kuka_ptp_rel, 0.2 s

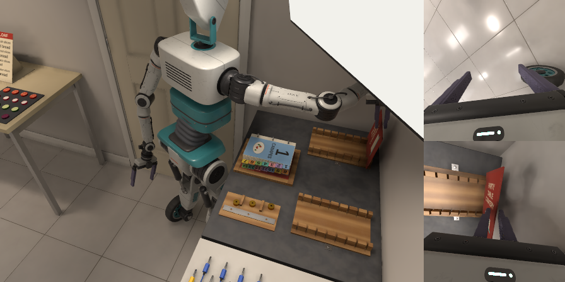R joints 80 63 -64 57 -114 94 -37, 524 -618 999, 10 -20 -97, 45 -86 22, 22. L joints -24 20 -50 31 36 -16 -71, -181 325 393, -34 0 -94, 94 3 -34, 128. Torso joints 387. Base. Camera -708 -927 1860, 49 56 -67, 74 -67 -2

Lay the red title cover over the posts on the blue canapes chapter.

R: PTP_REL {A1 1.37, A2 -2.19, A3 0.46, A4 -5.35, A5 2.02, A6 2.60, A7 -3.47}
R: GRIP(13.7)
